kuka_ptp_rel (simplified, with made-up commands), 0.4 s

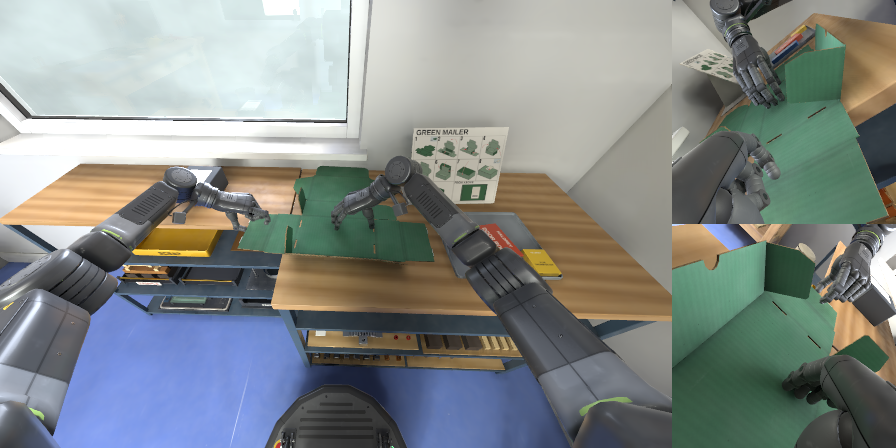R joints 65 16 -46 63 79 -79 -60, 583 -52 15, 7 3 -100, 1 100 3, 93, tips 13 -8 124, 21 99 125, 3 100 124, -13 101 122, -28 100 105. L joints 70 40 -63 50 122 -77 -86, 581 246 11, 3 -28 -96, -10 95 -28, 38, tips 15 -9 113, 15 -82 114, 6 -43 74, -10 -40 66, -22 -39 59. Torso joints 233. Base. Head 0 42. Camera 122 2 520, 68 0 -73, 0 -100 0

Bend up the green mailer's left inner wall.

R: GRIP(90.1)
L: PTP_REL {A1 -3.61, A2 -2.42, A3 8.23, A4 -10.10, A5 10.13, A6 -7.91, A7 -9.33}
L: GRIP(35.5)
L: SET_thumb({thumb_x -0.2, thumb_y -1.2, thumb_z -0.6})
